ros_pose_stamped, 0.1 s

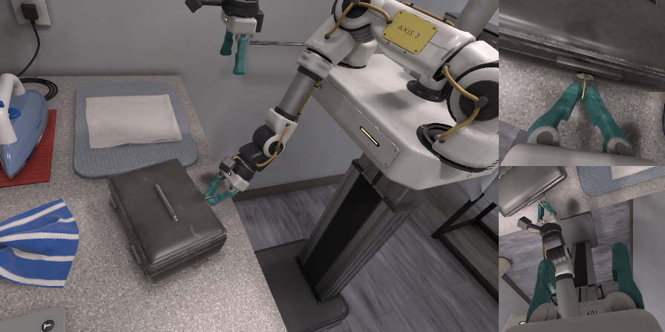R 376 -143 325, 0 0 -100, 0 -100 0, 72. L 430 -17 38, 70 16 -69, 22 -98 0, 2. Camera 604 410 584, -38 -63 -67, -92 36 18
right_pose: {position: {x: 0.3764, y: -0.1425, z: 0.3255}, orientation: {x: -1.000, y: 0.000, z: 0.001, w: 0.000}}
right_gripper: {position: 0.0720}
left_pose: {position: {x: 0.4302, y: -0.0165, z: 0.0380}, orientation: {x: -0.914, y: -0.101, z: -0.389, w: 0.045}}
left_gripper: {position: 0.0016}

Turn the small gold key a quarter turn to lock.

right_pose: {position: {x: 0.3766, y: -0.1425, z: 0.3255}, orientation: {x: -1.000, y: 0.000, z: 0.001, w: 0.000}}
left_pose: {position: {x: 0.4305, y: -0.0164, z: 0.0372}, orientation: {x: -0.915, y: -0.102, z: -0.389, w: 0.044}}
left_gripper: {position: 0.0000}
